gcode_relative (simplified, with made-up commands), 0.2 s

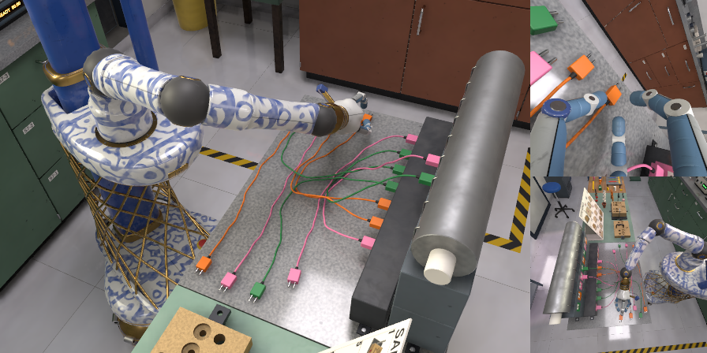R 413 497 848, -22 80 -55, 77 49 41, 34, tips 0 -25 146, 22 12 146, -21 12 146. Base. Camera 1103 -331 1754, -55 40 -73, 64 77 -6

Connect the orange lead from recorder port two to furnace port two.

G91 G1 X-2.0 Y19.1 Z-13.6 A3.1 B1.1 C1.0 S33.8
